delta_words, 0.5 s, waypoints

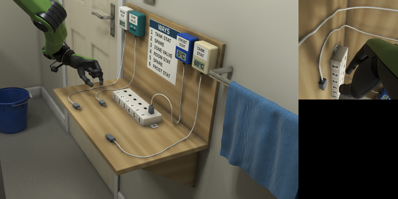R -175 555 1282, 49 46 -74, 83 0 55, 13, tips 15 27 125, 15 67 126, 7 43 74, -10 40 66. Camera 621, 2 43 90, 100 -6 0

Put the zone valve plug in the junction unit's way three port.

R right 25 down 47 near 41 tipaway 3 cw 1 tipleft 2t500500500i500500500m500500499r500500500
